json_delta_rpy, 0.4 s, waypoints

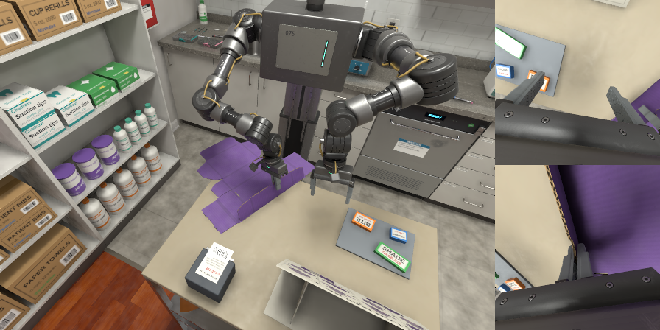R 467 25 47, 17 28 -94, -50 -80 -33, 3. L 553 223 182, 19 16 -97, -10 -98 -18, 105. Base. Camera 1163 140 895, -65 -23 -72, -34 94 1

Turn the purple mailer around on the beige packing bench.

{"right": {"position": {"x": 35.9, "y": -8.2, "z": 1.4}, "rotation": {"roll": -15.9, "pitch": 9.7, "yaw": -24.8}, "grip": 0.00}, "left": {"position": {"x": 0.7, "y": 0.3, "z": -0.5}}, "base": {"forward": 0.1, "left": 0.0, "turn_left": 0.0}}
